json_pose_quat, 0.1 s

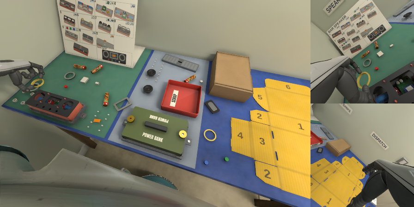R 314 -453 312, 0 0 -100, 100 0 0, 96, tips 15 -12 123, 21 106 124, 4 106 125. L 346 581 76, 2 -5 -100, -99 -15 -1, 24, tips 16 -20 107, 17 -73 108, 6 -45 63. Base. Head 18 57. Camera 157 22 470, 52 17 -84, 31 -95 0
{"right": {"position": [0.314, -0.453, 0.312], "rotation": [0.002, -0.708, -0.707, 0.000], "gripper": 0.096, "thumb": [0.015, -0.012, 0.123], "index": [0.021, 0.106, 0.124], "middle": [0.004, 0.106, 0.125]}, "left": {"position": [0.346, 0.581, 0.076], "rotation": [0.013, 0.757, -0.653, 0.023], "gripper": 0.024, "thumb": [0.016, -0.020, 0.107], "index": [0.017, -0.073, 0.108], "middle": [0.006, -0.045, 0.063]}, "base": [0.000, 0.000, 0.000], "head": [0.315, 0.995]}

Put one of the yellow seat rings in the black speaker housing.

{"right": {"position": [0.314, -0.453, 0.313]}, "left": {"position": [0.316, 0.567, 0.070], "rotation": [0.021, 0.722, -0.691, 0.024], "gripper": 0.009, "thumb": [0.016, -0.026, 0.105], "index": [0.018, -0.066, 0.105], "middle": [0.006, -0.044, 0.064]}}
